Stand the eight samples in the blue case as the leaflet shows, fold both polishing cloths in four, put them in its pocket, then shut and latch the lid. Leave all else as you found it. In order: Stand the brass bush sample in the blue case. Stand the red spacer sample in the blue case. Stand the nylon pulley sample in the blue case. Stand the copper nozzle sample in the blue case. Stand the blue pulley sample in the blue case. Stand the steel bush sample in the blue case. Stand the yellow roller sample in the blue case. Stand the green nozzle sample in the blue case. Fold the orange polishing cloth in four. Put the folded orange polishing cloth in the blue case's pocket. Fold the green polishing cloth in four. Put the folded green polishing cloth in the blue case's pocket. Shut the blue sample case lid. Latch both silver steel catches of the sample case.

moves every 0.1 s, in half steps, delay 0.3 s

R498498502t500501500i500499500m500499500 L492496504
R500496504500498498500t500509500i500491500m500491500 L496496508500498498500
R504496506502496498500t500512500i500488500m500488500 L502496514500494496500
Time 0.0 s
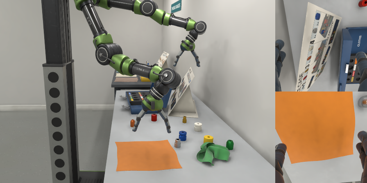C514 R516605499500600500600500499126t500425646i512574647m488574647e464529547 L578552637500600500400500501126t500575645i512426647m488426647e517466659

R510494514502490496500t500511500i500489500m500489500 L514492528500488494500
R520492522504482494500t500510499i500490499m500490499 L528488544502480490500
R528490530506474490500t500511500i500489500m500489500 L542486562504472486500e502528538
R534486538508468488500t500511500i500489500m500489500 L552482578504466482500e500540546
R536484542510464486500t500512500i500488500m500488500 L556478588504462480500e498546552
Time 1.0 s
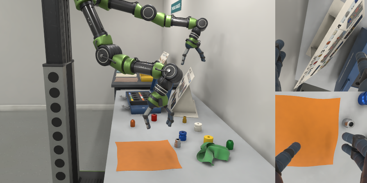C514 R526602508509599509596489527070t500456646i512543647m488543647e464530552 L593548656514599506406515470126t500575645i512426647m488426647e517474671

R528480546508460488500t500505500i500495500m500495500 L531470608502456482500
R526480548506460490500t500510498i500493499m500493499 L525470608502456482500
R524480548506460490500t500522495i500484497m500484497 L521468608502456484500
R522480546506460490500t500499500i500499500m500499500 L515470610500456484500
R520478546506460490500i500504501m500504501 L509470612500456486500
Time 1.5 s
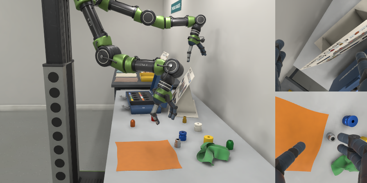C514 R533598518513597518582479554050t500467645i512534646m488534646e463532556 L603542679524596514424528442126t500575645i512426647m488426647e516481682

R520478546504460490500 L503472612500456486500
R518478546504458492500 L497470610500456486500
R516478544502458492500 L491472610500456486500
R514478544502458492500 L483474610498456488500
R512476544502460492500 L479474610498456488500
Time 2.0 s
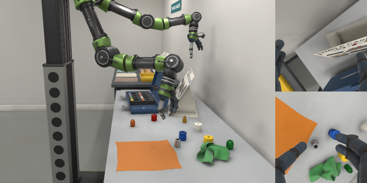C514 R538594527513596525562472574055t500463645i512535647m488535647e461533559 L605536701528593522448534422126t500575645i512426647m488426647e513487693

R510476544502460492500 L473476608498456490500
R508476542502460494500 L467476606496454490500
R508478542500458494500 L461478604496454490500
R508478540500458492500 L455478602494454490500
R506476540498458492500 L449482600494454492500
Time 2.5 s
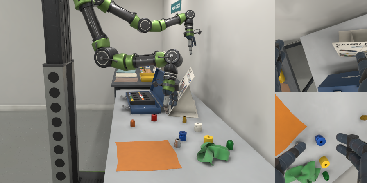C514 R540590535510595529540469586055t500463645i512535647m488535647e459534563 L602532721527592528474535410126t500575645i512426647m488426647e508493703

R504476538498458494500 L443484598494454492500
R502476538498458494500 L437488594494456494500
R502476536498460494500 L432490590492456494500
R502476536496460494500 L426492586490456496500
R502476536496460494500 L422494582490454496500
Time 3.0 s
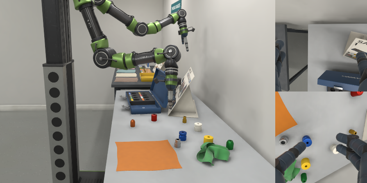C514 R542585544505595530509469595055t500463645i512535647m488535647e457535566 L591528743522592532509531405126t500575645i512426647m488426647e501499712

R500476534494458494500 L416496578490454496500
R500476534494458494500 L414498574490454498500
R498476532494458494500 L410500570488456498500
R500476530494460494500 L406502565486456498500
R498476528492460494500 L404504559486456498500
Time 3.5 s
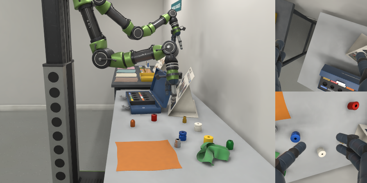C514 R542580551500596528480473594055t500463645i512535647m488535647e455536568 L575528760515594531539524411126t500575645i512426647m488426647e492506719

R498474528490460494500 L402506553486456500500
R498474528490460494500 L400506549486456500500
R498474526490460494500 L398506545484456500500
R498474526490460494500 L396506539484456500500
R498474524488460494500 L396506533484456500500
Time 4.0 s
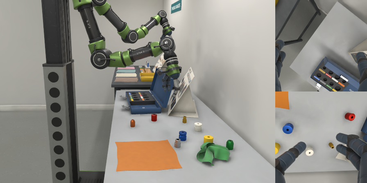C514 R542576556497598522456479587055t500463645i512535647m488535647e452537571 L558529771507596526562516423126t500575645i512426647m488426647e482513725

R498472524488460494500 L396508527482458500500
R496472524488462494500 L396508521482458500500
R496470522488462492500 L396506517482458498500
R498470522486462492500 L396506511482458498500
R498470520486464492500 L402506505482460500500
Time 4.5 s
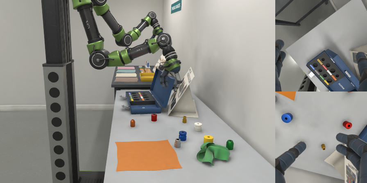C514 R543571562496599513433488573055t500463645i512535647m488535647e450538573 L538531778501599515582507444126t500575645i512426647m488426647e470519727

R498472518486466494500 L410504500482462500500
R498478514488472496500 L428502498486470500500
R498484510492480496500 L448502498490478500500
L468500496494486500500
R498494500498494498500
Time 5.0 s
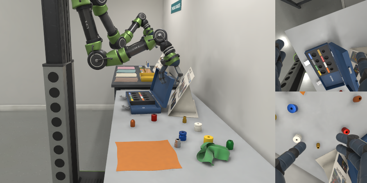C514 R543565566499600502417498555055t500463645i512535647m488535647e447538574 L519532780500600503595501468126t500575645i512426647m488426647e459525726

hold
hold
L496498498
hold
hold
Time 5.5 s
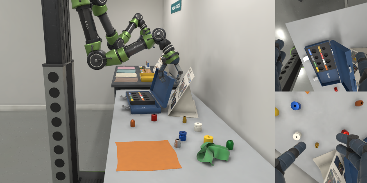C514 R543564566500600500414500551055t500463645i512535647m488535647e447539574 L515533779500600500596501474126t500575645i512426647m488426647e457526726

R498500498
hold
R498500496 L496496496
hold
hold
L496496496
R496498498
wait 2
B501501500
R498500498 B507508500
B517519500
B527530500
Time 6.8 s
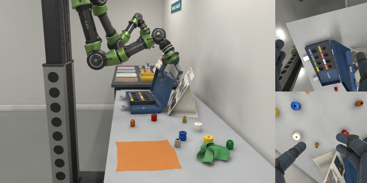C514 R542564566500600500414500551055t500463645i512535647m488535647e447539574 L515532779500600500596501474126t500575645i512426647m488426647e457526726

B533536500
B532536500
B526529500
B516518500
hold
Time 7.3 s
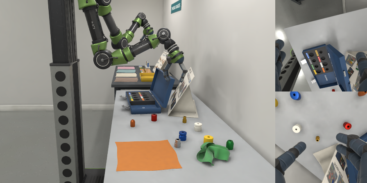C514 R555564579500600500414500551055t500463645i512535647m488535647e461539590 L527532792500600500596500473126t500575645i512426647m488426647e471526741

hold
hold
hold
hold
hold
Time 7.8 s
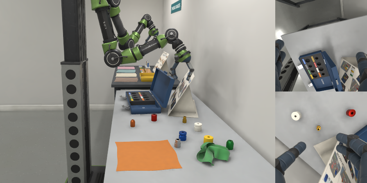C514 R560564585500600500414500551055t500463645i512535647m488535647e464539594 L532531798500600501596500474126t500575645i512426647m488426647e475526745

hold
hold
hold
hold
hold
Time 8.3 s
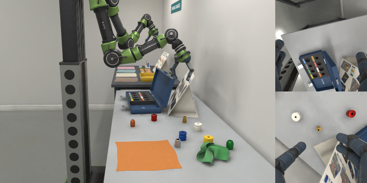C514 R562564587499600500414500551055t500463645i512535647m488535647e465539594 L534533800499600500596501473126t500575645i512426647m488426647e475526746

hold
hold
hold
R498504498 L496504498
R494514496e500516500 L494512496e500516500
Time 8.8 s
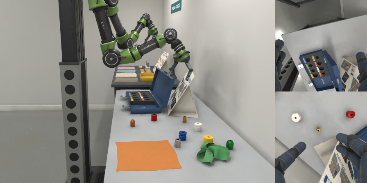C514 R560564586500600500414500551055t500463645i512535647m488535647e465539594 L533532799500600500596500473126t500575645i512426647m488426647e475526746

R494532496e502534500 L494528496e502532500
R496548496e502548500 L496546496e502548500
R500562498e500554500 L500560498e500556498
R500564500e500556500 L500564498e500558496
R500564500e498556500 L500564498e500558496
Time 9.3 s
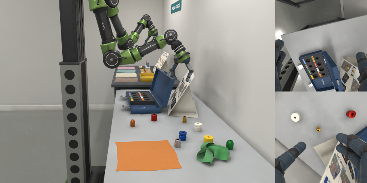C514 R560567586500600500414500551055t500463645i512535647m488535647e464543594 L533535799500600500596500473126t500575645i512426647m488426647e475530746

R498556498e500556500 L498556498e500556500
R496554496e502556500 L496552498e502556500
R496556496e502556500 L496552498e502556500
R498556498e502556500 L496552498e502556500
R498556498e502556500 L498554498e502556500
